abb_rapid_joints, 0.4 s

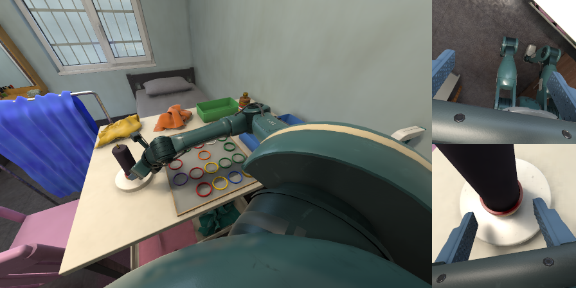R joints 67 51 -85 115 -145 55 57, 528 -144 65, 66 25 -71, 36 -93 0, 67. L joints -18 136 45 112 136 -89 47, 351 225 343, 0 0 -100, 0 -100 0, 110. Torso joints 353. Base. Head -50 41. Camera 84 -64 490, 49 -58 -65, -76 -65 0
T_ROB_R: MoveAbsJ [67.1,50.9,-85.1,115.0,-145.2,54.6,56.8], vmax, fine, tool0;
T_ROB_R: g_MoveTo 67.0;
T_ROB_L: MoveAbsJ [-18.3,135.6,45.2,112.0,136.3,-88.7,47.1], vmax, fine, tool0;
T_ROB_L: g_MoveTo 110.0;
Set_torso [353.4];
Set_base [0.0,0.0,0.0];
Set_head [-49.7,40.7];

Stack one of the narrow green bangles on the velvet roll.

T_ROB_R: MoveAbsJ [69.4,67.1,-89.0,120.1,-127.7,37.1,30.1], vmax, fine, tool0;
Set_base [0.0,0.2,0.0];
Set_head [-49.6,40.7];
